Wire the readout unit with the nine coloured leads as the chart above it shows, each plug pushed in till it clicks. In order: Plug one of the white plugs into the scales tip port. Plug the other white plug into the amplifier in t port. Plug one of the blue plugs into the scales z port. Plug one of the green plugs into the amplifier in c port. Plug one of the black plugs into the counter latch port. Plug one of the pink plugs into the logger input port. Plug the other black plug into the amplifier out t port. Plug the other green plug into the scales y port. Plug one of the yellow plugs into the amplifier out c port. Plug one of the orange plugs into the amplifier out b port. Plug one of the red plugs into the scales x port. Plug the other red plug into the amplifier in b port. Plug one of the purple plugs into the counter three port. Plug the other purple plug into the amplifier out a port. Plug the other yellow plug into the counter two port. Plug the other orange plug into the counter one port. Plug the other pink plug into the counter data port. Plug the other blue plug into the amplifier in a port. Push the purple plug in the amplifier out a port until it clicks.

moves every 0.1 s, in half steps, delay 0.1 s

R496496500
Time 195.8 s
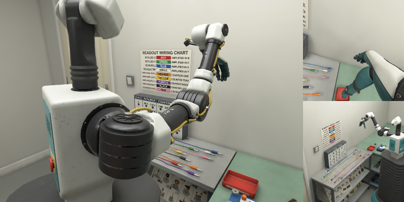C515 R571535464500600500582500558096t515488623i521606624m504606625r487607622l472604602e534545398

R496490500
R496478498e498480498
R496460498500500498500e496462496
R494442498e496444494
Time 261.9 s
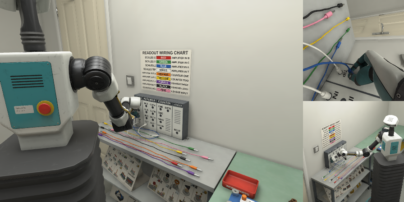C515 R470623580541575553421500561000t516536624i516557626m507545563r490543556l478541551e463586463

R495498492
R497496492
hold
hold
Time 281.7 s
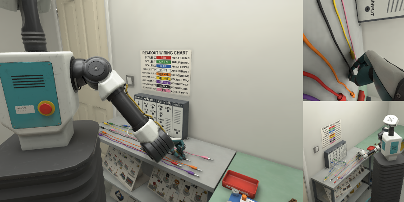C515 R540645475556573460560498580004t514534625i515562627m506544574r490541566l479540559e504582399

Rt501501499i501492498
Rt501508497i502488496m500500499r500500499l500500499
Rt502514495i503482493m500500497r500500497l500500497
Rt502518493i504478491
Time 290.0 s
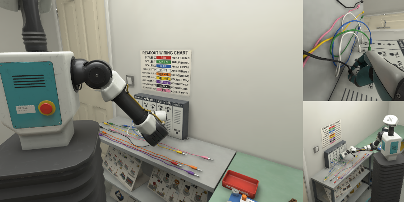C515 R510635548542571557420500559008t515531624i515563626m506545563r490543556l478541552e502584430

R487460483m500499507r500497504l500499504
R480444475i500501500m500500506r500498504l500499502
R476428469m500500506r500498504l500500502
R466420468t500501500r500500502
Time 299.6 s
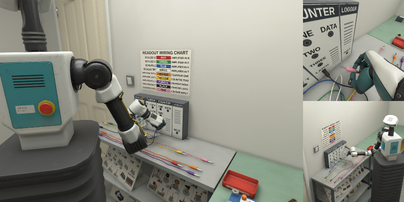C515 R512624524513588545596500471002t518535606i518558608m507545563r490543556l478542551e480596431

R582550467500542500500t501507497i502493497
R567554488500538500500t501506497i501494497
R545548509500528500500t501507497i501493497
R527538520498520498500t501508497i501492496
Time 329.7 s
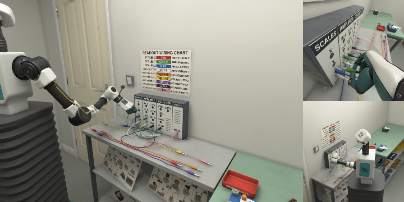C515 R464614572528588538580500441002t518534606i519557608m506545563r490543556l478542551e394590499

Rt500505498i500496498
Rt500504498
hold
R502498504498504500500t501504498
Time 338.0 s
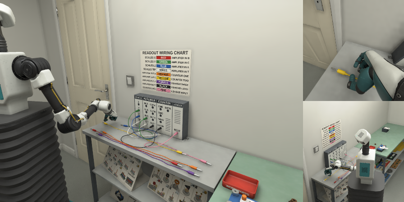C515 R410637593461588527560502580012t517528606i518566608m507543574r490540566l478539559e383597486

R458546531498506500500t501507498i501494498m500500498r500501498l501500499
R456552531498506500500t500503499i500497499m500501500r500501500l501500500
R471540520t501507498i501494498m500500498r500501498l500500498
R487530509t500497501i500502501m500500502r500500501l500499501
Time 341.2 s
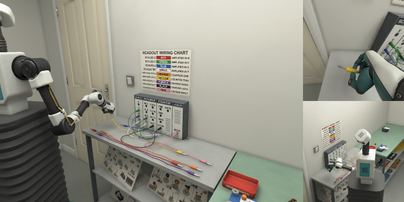C515 R414616588479588543588498547002t517534606i518558608m507545563r490542557l478542551e376600483

R563412452498550496500
R579444451494548496500t501509496
R599478448490548497500i501492495r500501499
R613502445486548497500
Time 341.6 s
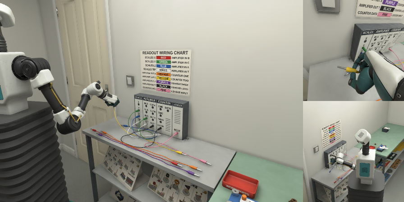C515 R428601578496589545599497515002t517534606i520558608m507545563r490542556l478542551e385597483

R621514442486548499500
R620512440490546499500
R618508436498542500500
R616504432504538500500
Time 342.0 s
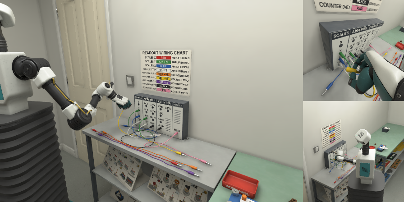C515 R453604566510592537598496482002t517534606i519557607m507545563r490543556l478542551e402587478

R614502431508536499500t501507496i501493496
R612502431512536499500t501506497i501494497
R599518444510534501500t501507496i501493496
R584540461508532499500t501508496i501492496
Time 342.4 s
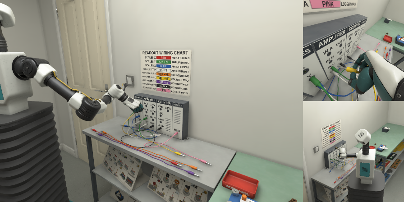C515 R477606552520590539591498458002t517534606i519558607m507545563r490543556l478542551e420569467

R559568486506528500500
R536588506504522498500
R519584521500516500500
R512564527500510500500
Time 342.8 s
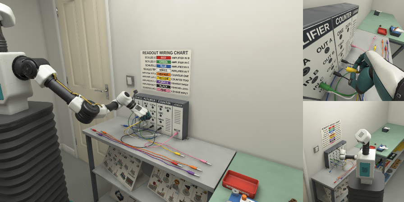C515 R489620549526588539582501443002t517534606i518558607m507545563r490543556l478542551e416575473

R506534524500506498500
hold
R496500502
Rt500505498i501494497
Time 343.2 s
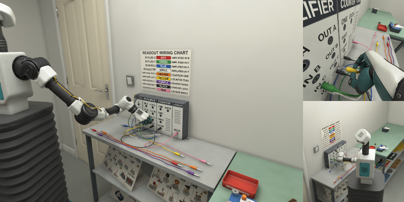C515 R491627552528588537579500439002t517534606i518558607m507545563r490543556l478542551e409582484

Rt500503499i501496498
hold
hold
R500498506500506500500r500500501
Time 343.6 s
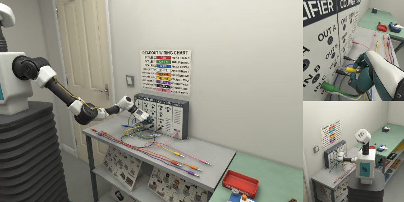C515 R491627552528588537580500439003t517534606i519558608m507545563r490543556l478542551e409582484

R505498512502510500500
R507498514502510500500
R507498512500506498500
R505498512
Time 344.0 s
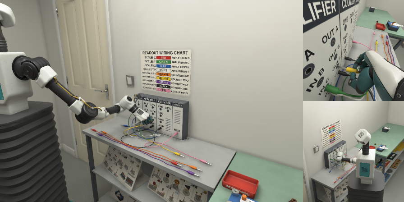C515 R492627554530588536576501435003t517534606i519558608m507545563r490543557l478542551e408583489

R505496510
R504494506
R500496502
hold
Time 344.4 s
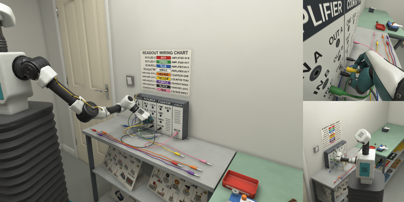C515 R494628556531588536576500435003t517534606i519558608m507545563r490543557l478542551e408582493

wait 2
R500496500500498500500t500506497i501493496m500500501
R502494500498494502500t501509496i502490495
R502494504t501509495
R505494508502498500500t501510495i502490495m500500499r500500499
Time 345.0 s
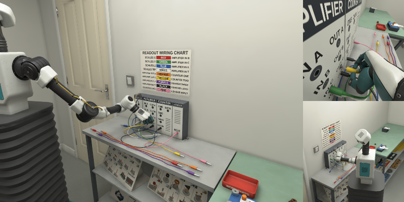C515 R494628556530588536577500436002t517534606i519557607m507545564r490543557l478542551e408582493

R505496514504498498500t501511495i501489494
R507494516504498496500t501513494i501487493
R505494518t503515492i503485491
R505496516502498498500t503517491i503483489
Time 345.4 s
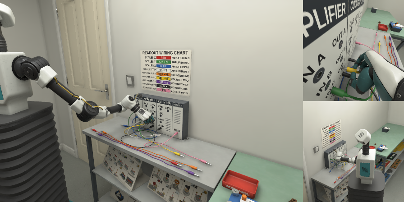C515 R495627557530588537578500437002t516535606i519557608m507545563r490543556l478542551e408582494

R503494518504498498500t504519489i502481487
R505494518t505520488i505479485
R510494523
R514492529502498498500
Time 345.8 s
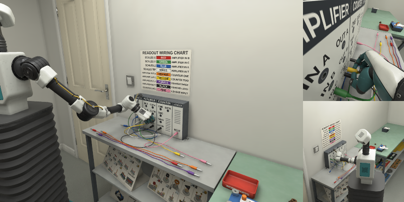C515 R496627559531587538578500437001t515535605i518558608m507545563r490543556l478542551e408582496

R512492527i505480486
hold
hold
R498494504
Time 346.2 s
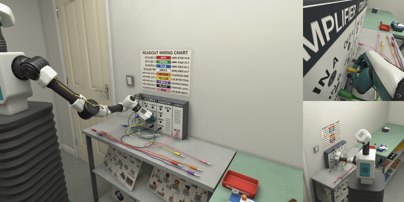C515 R498627561531587539578500437001t515536605i518558608m507545563r490543556l478542551e408581499

R494496498
R494498496
hold
hold
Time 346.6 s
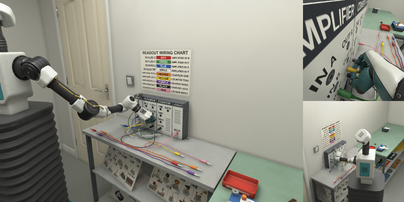C515 R497628561531586539578500438001t516535605i518558608m507545563r490543556l478542551e408581497

Rt503516491i504484490
R494496498t501506497i501494497
R494494498t500499500i500501500
R496492496t500497500i500503500
R492486493t500495500i500504499
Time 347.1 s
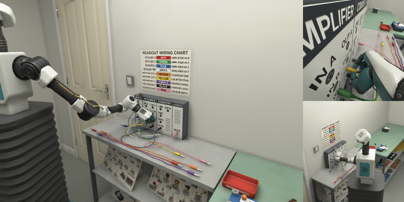C515 R497627561531586539578500438003t516534606i518559608m507545563r490543556l478542551e408582497

R489474487t500492502i499507499m500499505r500498503l501498502
R485452481t501495501i499505500m500498507r500498506l500499503
R482432475t501498500m500499509r500500505l500498506
R476412467r500500503l500500504
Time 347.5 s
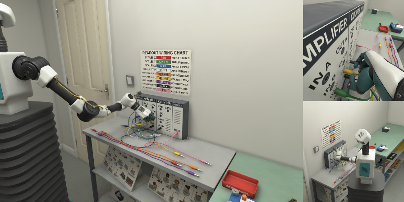C515 R495621558531586539578500438012t517527607i517566608m507543568r490541560l478540554e409581492

R468398464500498500500m500501504r500500502
R450402471498492496500r500500502l501500502
R429422481495484492500r500500502l500500502
R404458496493472486500r500500502
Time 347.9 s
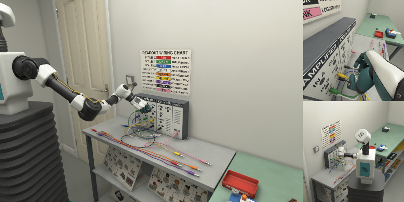C515 R487603552532586540580498440012t517528606i517566608m507544573r490541563l479540558e418573476

R386488511491464481500l500500501
R373510520491458479500r500499501
R369516522490454477500r500499501
R377520520489452481500l501499501
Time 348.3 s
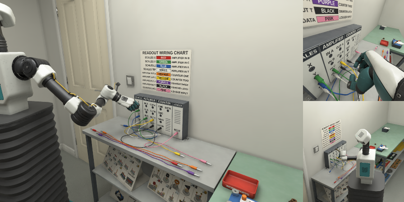C515 R465601554533584543591484463012t517528606i517566608m507544574r490541565l478540559e414575465

R391522515485452485500r500500501
R412526510478452493500
R432528504472454502500
R446528499466454508500
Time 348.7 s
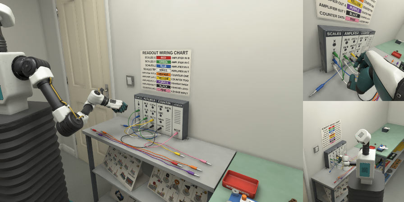C515 R444606556526587542596473496012t517528606i517566608m507544574r490540566l479539560e398586459

R452530499465454512500
R456530499465454512500
R456532497467454514500
R458534497475452516500
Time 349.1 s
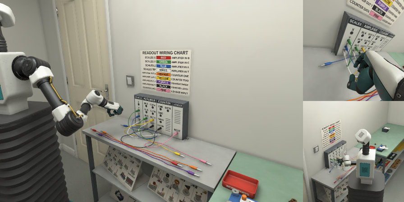C515 R435613554508596525593484532012t517528606i517566608m507544574r490540566l479539560e400584455

R460540497485452517500
R466548496499452520500
R468552496510450525500
R470556496514450529500
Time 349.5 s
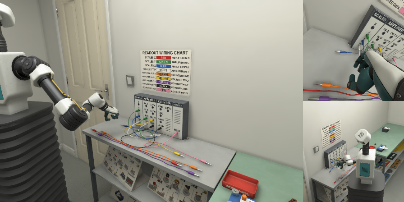C515 R426622553489598517578498562012t517528606i517566608m507544574r490540566l479539560e408574449

R470556496516452529500
R474550498516458527500
R480542497514464523500
R484536501511470519500
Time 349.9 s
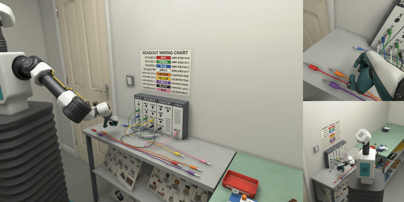C515 R420633552465592519554503584012t517528606i517566608m507544574r490540566l479539560e415563445

R490522503509480511500
hold
hold
hold
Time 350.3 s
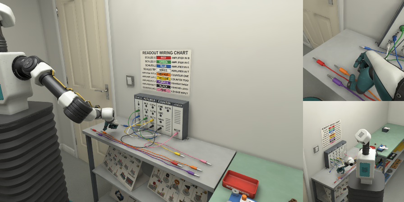C515 R418637552457588519544502590012t517528606i517566608m507544574r490540566l479539560e416564447

hold
R481518511498506498500t500502500i500498499
R465538524498510498500t501509497i502491496m500500498r500500498l500500498
R460542527t501503499i501497499m499500500r500499500l500500499
R471532520500504500500t501510496i501491496m500500498r500500498l500501498
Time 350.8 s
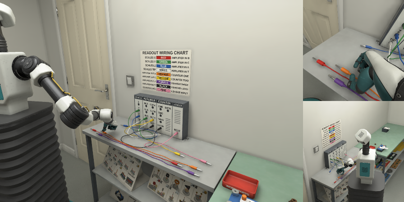C515 R415641554458588520547503588008t517530606i518563607m507544573r490540566l479539560e408573447

R487526511t500498501i500500501m500500501r500500501l500500501
R496520504500502500500t500506498i501492497m500500499r500501498l500500499
R502512504t500497502i500501502m500500502r500500501l500500501
R504506506t500497502i499504503r500500501
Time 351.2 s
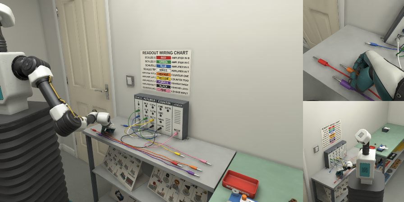C515 R411647556458588520548503587000t518535604i519558605m506544573r490540565l479539559e399582450

R502510506t499497503i499506504
R500514506i499505502
Ri500501500
R498502500
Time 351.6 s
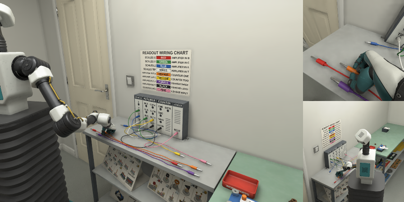C515 R412649557458588521549503587006t518532607i518562608m507544574r490540566l478539559e398584452

hold
hold
Rt499505500i500496500
Rt500505500
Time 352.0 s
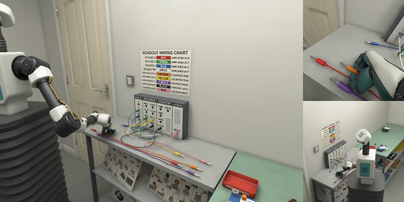C515 R412649557458588521549503587006t518532607i518562608m507544574r490540566l478539559e398584452

Ri500495500
Rt500503498i500498499
Rt500506496i501494497m500500497r500500497l501500498
Rt501510494i502491495
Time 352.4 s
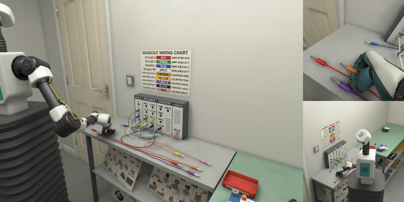C515 R412649557458588521549502587003t518534607i518560608m507544574r490540566l478539559e398584452

Rm500500497r500500497l501500497
Rm500500497r500500497
Rm500500497r500500497l500500498
Rm500500497r500500497l500500498
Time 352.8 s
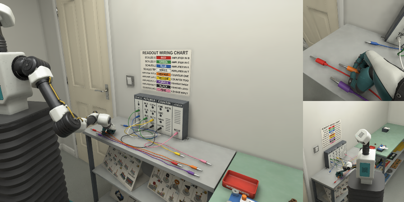C515 R412649557458588521549503587001t518535605i519559607m507544570r490540562l479539556e398584452

Rm500500497r500500497l500500498
hold
R498498500m500500497r500501497l500501498
R500488502
R506474504498502500500
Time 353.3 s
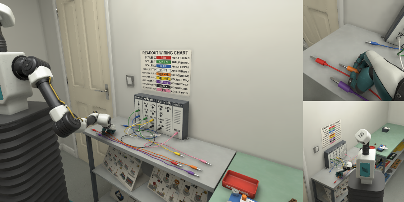C515 R412649557458588521549503587001t518536605i519559607m507544566r491540558l479540553e398584452

R523456509496508500500t501505498i501494497m500501498r499501499l500501498
R543442513494516500500t500503499i500496498
R568428522492524499500r499502499l500501499
R588416528490532499500
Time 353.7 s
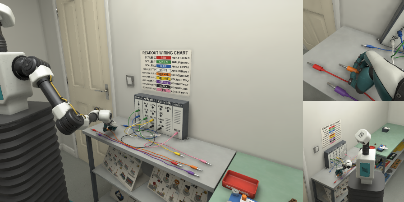C515 R417642558459589521553505584002t518535605i519559607m507545563r490542556l478541551e404579452

R600410532490536499500r500501500
R604412531488538501500
R608420525490540499500
R609436517492542497500m500500501
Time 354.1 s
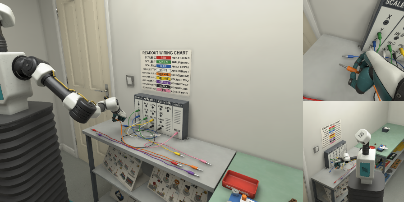C515 R437625564464590523572510569003t517535606i518559607m507545563r490543556l478542551e419566457

R616464501493546490500t501505498
R621486488497548488500
R619502474499552486500i501495498m500500499
R608504467501554486500t501506497i501494497
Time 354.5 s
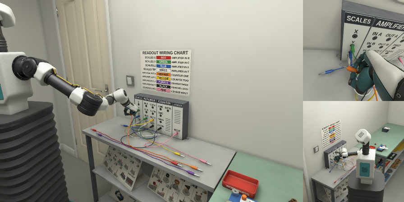C515 R461617565477593529590509543002t517535606i518559607m507545564r490543556l478542551e424562463

R584496463503556488500t501507497i501493497
R559480458507558490500t502509496
R535466456510560493500t502510496i501492496
R521460455510562495500
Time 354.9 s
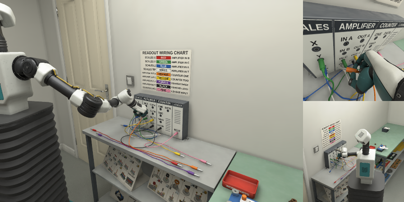C515 R480616559496593536600502506002t517535606i518558607m507545563r490543556l478542551e423564465

R515458457510562495500
R516466461510560495500
R519490477510556497500
R520514497508550499500
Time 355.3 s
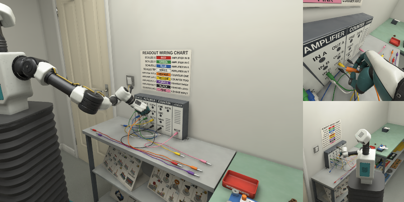C515 R485609550516590541594499465002t517535606i518558607m507545563r490543556l478542551e425559463

R519534517502536500500
R516534527500524500500
R507522522
R501508510t501508496i501493497
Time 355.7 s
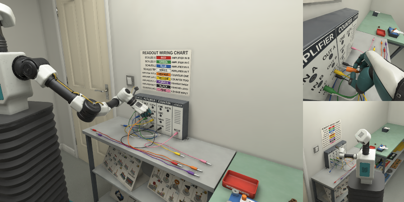C515 R490614551527589538581501441002t517535606i518558607m507545563r490543556l478542551e416576478

Rt501505498i501496498r500501499
Rt501504498
Ri501496498
Rm500500501r500500501
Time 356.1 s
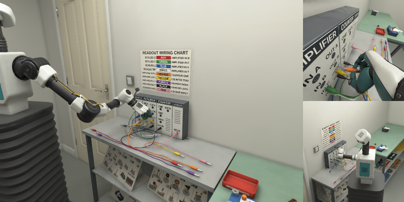C515 R491615552528589537580501440002t518535606i518559608m507545563r490543556l478542551e414577481

R498496502500502500500
R500498504498510500500
R503500510498518500500
R503500514498516502500
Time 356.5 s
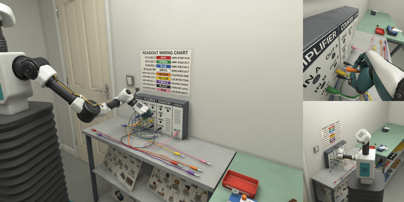C515 R491615552529589536578500438002t518535606i519559608m507545563r490543557l478542551e414578482

R505498514498510502500
R507496512
R507498510500502498500
R504496506
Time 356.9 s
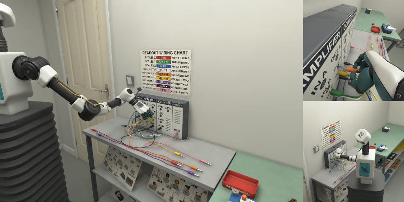C515 R493616555530590533573501432002t518535606i519559608m507545564r490543557l478542551e412579491

hold
hold
R496496500
hold
hold
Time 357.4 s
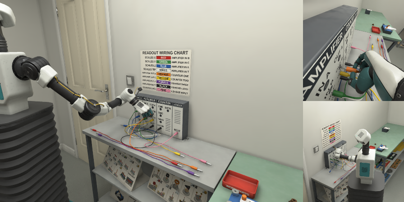C515 R493616556531589533573500431002t518535606i519559608m507545564r490543557l478542551e411579493

hold
R498494498
hold
hold
hold
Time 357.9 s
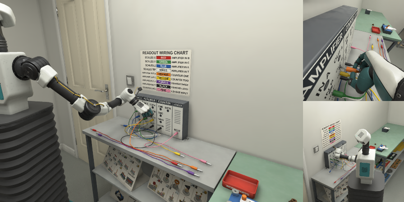C515 R493615556531589533573500431002t518535606i519559608m507545564r490543557l478542551e411579493

R500498500502498498500t500505498i501495498r500499500l500500501
R500500502506496498500t500509496i501492496
R502498504t501510495i502491495
R503496508t501510495i502490495r500500499l501500500
R505494512500500498500m500500499l501500499
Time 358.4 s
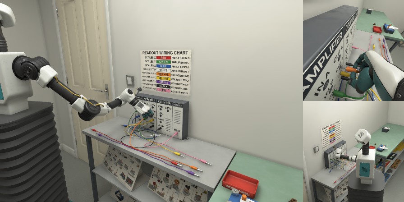C515 R494616556531588535574501433002t517535606i518559607m507545564r490542557l478542552e411579491

R507494514t502512494i501488494
R507494516t503514493i502487493
R505496516t503516491i503485491
R505496516t504518489i504483490
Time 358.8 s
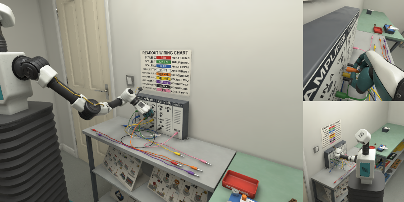C515 R495616558532588535574500432001t516536606i518558607m507545563r490543556l478542551e411579494

R507494518t504520488i504482488
R512492523t504520487i504481487
R514494529
R512494525i504481488
